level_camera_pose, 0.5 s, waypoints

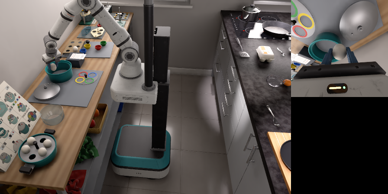R -644 927 1389, -23 95 21, -71 -2 -71, 42. Base. Camera 1106, -1 66 75, 100 1 0
R339732597477595521429498429042 B500500500

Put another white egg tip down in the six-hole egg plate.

R342727551473595513449497414039
